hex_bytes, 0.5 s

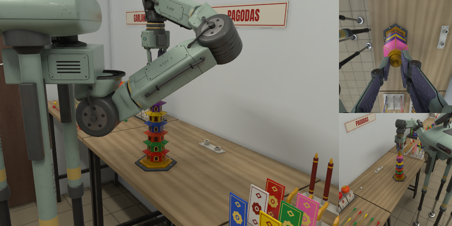R -47 167 1102, 0 100 0, 83 0 55, 20. Base. Camera 507, 0 27 96, 100 -1 0

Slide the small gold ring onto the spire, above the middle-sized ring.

8008008007F37E8801BA5800800800
